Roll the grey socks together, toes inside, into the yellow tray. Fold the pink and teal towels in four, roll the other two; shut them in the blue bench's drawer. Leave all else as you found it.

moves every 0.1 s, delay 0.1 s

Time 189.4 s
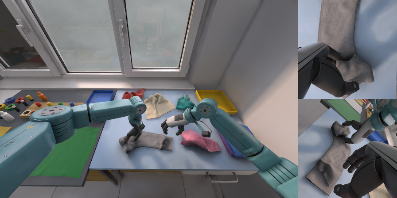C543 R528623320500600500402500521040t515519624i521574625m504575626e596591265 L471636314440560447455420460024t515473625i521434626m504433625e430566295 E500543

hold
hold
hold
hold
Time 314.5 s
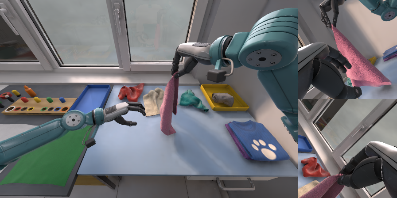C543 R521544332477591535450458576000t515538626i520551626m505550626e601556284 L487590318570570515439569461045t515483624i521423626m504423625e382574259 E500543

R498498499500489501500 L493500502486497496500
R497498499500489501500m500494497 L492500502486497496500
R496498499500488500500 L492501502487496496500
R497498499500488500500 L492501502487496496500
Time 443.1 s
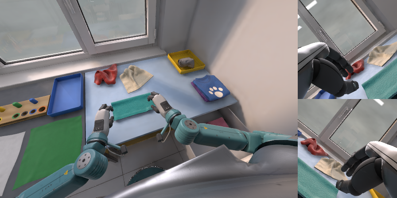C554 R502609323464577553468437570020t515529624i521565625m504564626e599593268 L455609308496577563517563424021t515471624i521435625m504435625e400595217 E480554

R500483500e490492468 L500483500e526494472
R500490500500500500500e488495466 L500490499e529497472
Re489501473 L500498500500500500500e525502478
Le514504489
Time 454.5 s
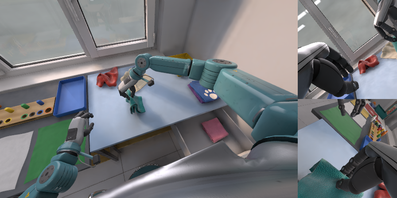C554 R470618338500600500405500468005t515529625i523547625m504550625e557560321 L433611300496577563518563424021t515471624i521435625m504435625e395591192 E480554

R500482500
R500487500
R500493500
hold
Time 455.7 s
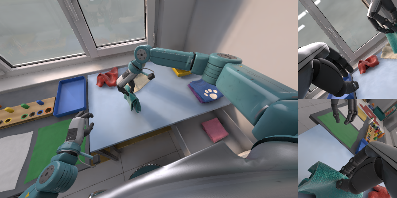C554 R470608338500600500405500468005t515529625i523547625m504550625e558557322 L433611300496577563518563424021t515471624i521435625m504435625e395590192 E480554

R507500500500503500500
R516500500500506500500
R526499499500510500500
R532499499500513500500
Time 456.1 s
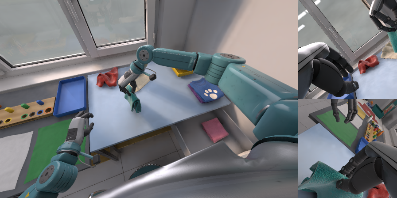C554 R474609338500600500404500472005t515529625i523547625m504550625e562557322 L433611300496577563518563424021t515471624i521435625m504435625e395590192 E480554

R535500499499514500500
R536500500499514500500e540493491
R536499500500514500500
R536499500500514500500
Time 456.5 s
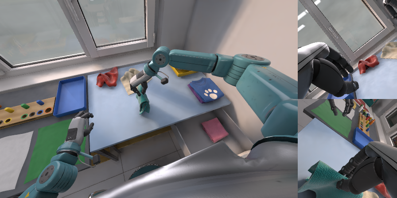C554 R488608338500600500400500492004t514529625i523547625m504551625e579555319 L433611300496577563518563424021t515471624i521435625m504435625e395590192 E480554

R536500499499514500500
R536500499499514500500
R536500500500514500500
R536500500500515500500
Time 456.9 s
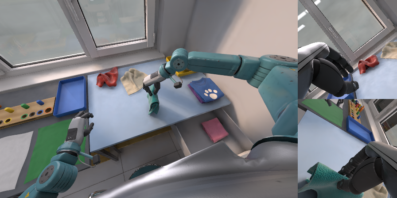C554 R503608338500600499401500513004t512529625i523547624m504551625e594553313 L433611300496577563518563424021t515471624i521435625m504435625e395590192 E480554

R536500499500515500500
R535500497500514500500
R534500496501514500500
R534501495501514500500
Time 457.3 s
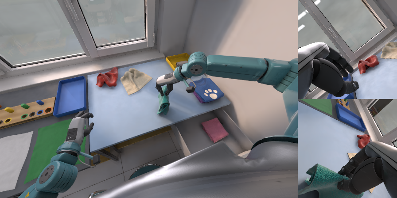C554 R516608337500600500405500531004t511530625i523546624m504551625e607549303 L433611300496577563518563424021t515471624i521435625m504435625e395590192 E480554

R534501495501514501500
R534501495500514501500
R534501495500514501500
R534500495501514501500
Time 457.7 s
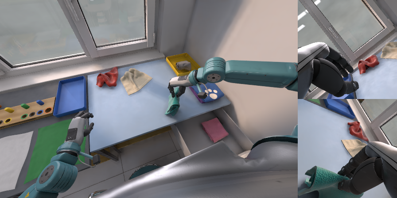C554 R533608335499600501415498553004t510530625i523546624m504551626e618544292 L433611300496577563518563424021t515471624i521435625m504435625e395590192 E480554

R534500495501515501500
R534501495501515501500i497493497
R534501495501514501500
R534501495500514501500
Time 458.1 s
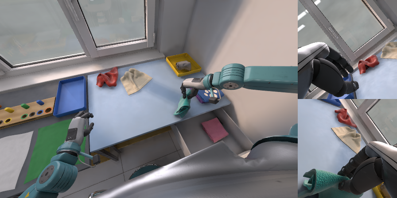C554 R547608333497600503428496570003t509530625i523546624m504551626e625536281 L433611300496577563518563424021t515471624i521435625m504435625e395590192 E480554

R533501495500514501500
R533501494501514500500e507486475
R533502491502514501500t508519495e507489471
R531505487503514502500e506491470
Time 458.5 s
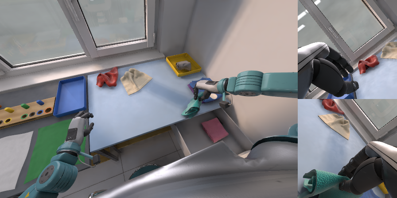C554 R561609331497600505444494583003t508530625i522546624m504551626e628529270 L433611300496577563518563424021t515471624i521435625m504435625e395590192 E480554

R527509480504513502500e506495467
R521512474506511502500
R513517474507509503500
R505523476508506504500
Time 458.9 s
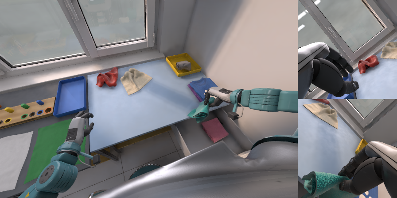C554 R573612323495599512460487591003t507530625i522546624m504552626e631527256 L433611300496577563518563424021t515471624i521435625m504435625e395590192 E480554

R497525482508503503500
R491526487507501502500e499529492
R490526490506501501500e500508530
R489525492507500502500e495495566
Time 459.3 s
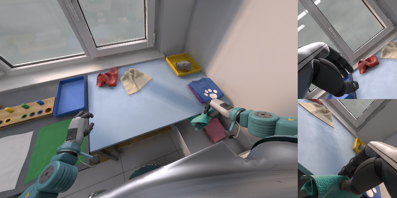C554 R572622316492597524467475591003t507531624i522546624m504552626e631539247 L433611300496577563518563424021t515471624i521435625m504435625e395590192 E480554

R485524494508499504500e488501581
R482525497510499505500e477519579
R482527499512500505500e469535569
R485525502513500505500e468541550
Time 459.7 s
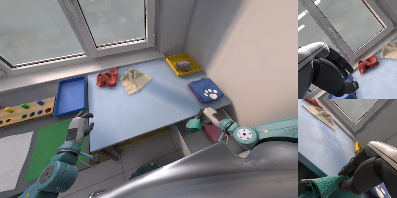C554 R567633314488593535468463587003t507531624i522546624m504552626e626541277 L433611300496577563518563424021t515471624i521435625m504435625e395591192 E480554

R490522504513500505500e473540529
R495516505512500504500e481532514
R497512504509500503500e487524506
R498507503505501502500
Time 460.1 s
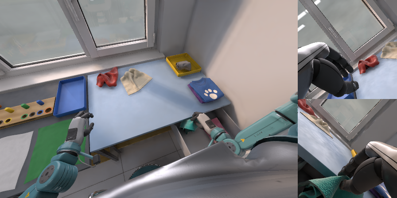C554 R562642316481584551471445579003t508532624i522546624m504552626e615556291 L433611300496577563518563424021t515471624i521435625m504435625e395591192 E480554

hold
Ri498492496
hold
hold
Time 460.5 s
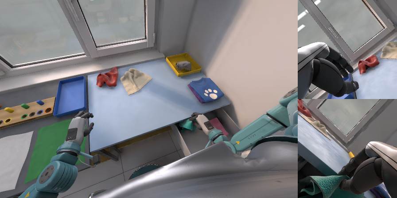C554 R561643317480581555473441576003t508532624i522547625m504553626e613560292 L433611300496577563518563424021t515471624i521435625m504435625e395590192 E480554

hold
hold
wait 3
R502500495
R503500490499500500500e505500493
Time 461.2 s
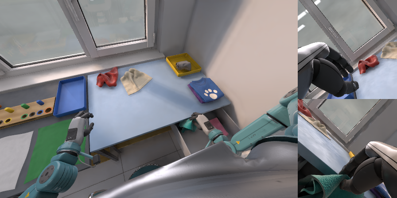C554 R561643316480581555472441576003t508532624i521548625m504553626e613560292 L433611300496577563518563424021t515471624i521435625m504435625e395590192 E480554

R505501485498500499500e507500489
R507502482498500499500e508500488
R508504480497500499500e507500489
R507505480496500499500e507500489
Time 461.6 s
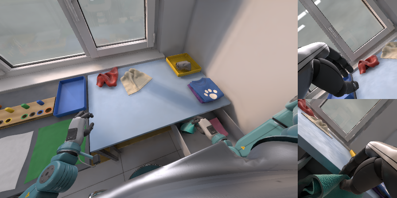C554 R564644310481583553472444578003t508532624i521548625m504553626e615560288 L433611300496577563518563424021t515471624i521435625m504435625e395590192 E480554

R507507480495500499500e506501490
R507509481495500498500e505501491
R506510482495499498500e504502492
R506512483494500498500e503503492
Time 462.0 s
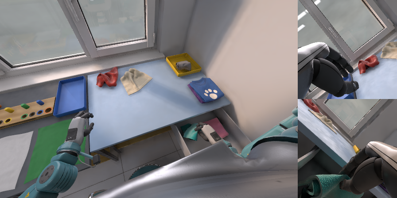C554 R567647301483587547470450582003t508532624i521548624m504552626e618561284 L433611300496577563518563424021t515471624i521435625m504435625e395591192 E480554

R506514484494500498500e502504493
R506515485494500498500
R505516486494500498500
R504516487494500498500
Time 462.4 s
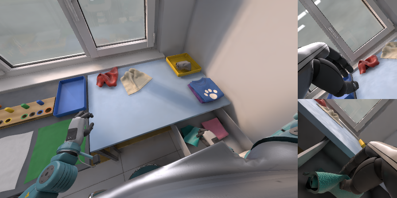C554 R570653294485591539469458585003t508532624i521547624m504552626e619562281 L433611300496577563518563424021t515471624i521435625m504435625e395590192 E480554

R504518488495500498500
R504518490495500498500
R503515492496500498500
R502511494497500499500
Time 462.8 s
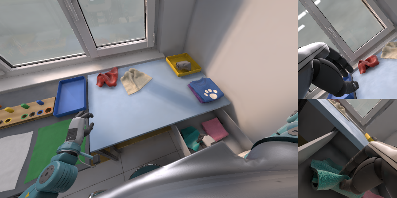C554 R571661289488594532468466588003t508532624i521547624m504552626e617566281 L433611300496577563518563424021t515471624i521435625m504435625e395590192 E480554

R501506497
hold
hold
R500501501499502499500
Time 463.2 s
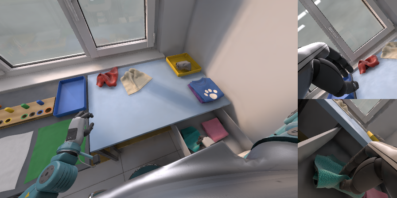C554 R572663288488594531467467589003t508532624i521547624m504552626e616568280 L433611300496577563518563424021t515471624i521435625m504435625e395590192 E480554

R500503501500504499500
R500505502500505500500
R501507503500506500500
R501507504500507500500
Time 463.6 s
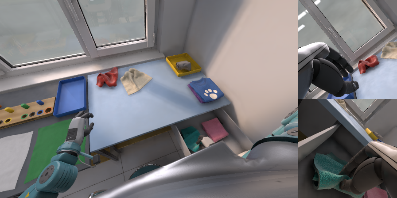C554 R572665289491595531472468591003t508532624i521547624m504552626e615569280 L433611300496577563518563424021t515471624i521435625m504435625e395590192 E480554

R500507503500507500500
R500507503500507500500
R500507504500506500500
R500506504500505500500
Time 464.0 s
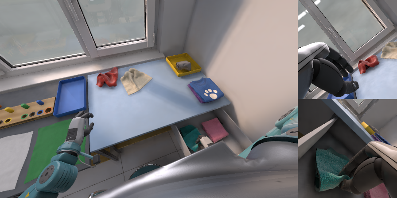C554 R572668290494595532482468593003t508532624i521547624m504552626e613573280 L433611300496577563518563424021t515471624i521435625m504435625e395590192 E480554

R500505502500503500500
hold
hold
hold
R499496502
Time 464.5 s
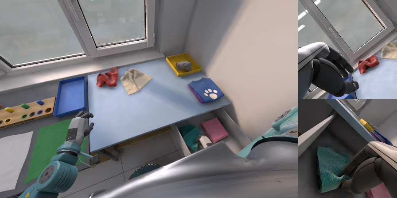C554 R572669291495595532485468593003t508532624i521547624m504552626e612575280 L433611300496577563518563424021t515471624i521435625m504435625e395591192 E480554

R498491504501499500500
R498485506502497501500
R497482507503496501500
R497481509504496501500
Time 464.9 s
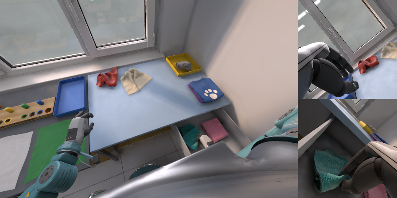C554 R572666292494594533483466593003t508532624i521547624m504552626e614572280 L433611300496577563518563424021t515471624i521435625m504435625e395590192 E480554

R496481511504497501500
R496481512504497501500e504488505
R496482512505496501500
R495484513505496502500
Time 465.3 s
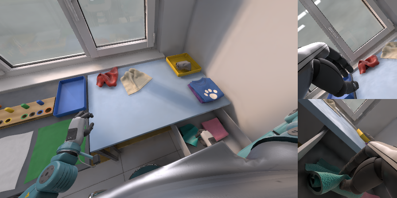C554 R570658296491592537479462590003t508532624i521547624m504552626e616566281 L433611300496577563518563424021t515471624i521435625m504435625e395591192 E480554

R496485514505496502500
R494486516506496502500
R494487517506497502500
R494489518506497502500
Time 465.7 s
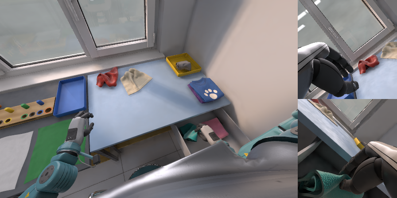C554 R568651303486589544475454585003t508532624i521547624m504552626e618562282 L433611300496577563518563424021t515471624i521435625m504435625e395590192 E480554

R494490517506496502500
R495493514505497501500
R496494511503498501500
R498497506
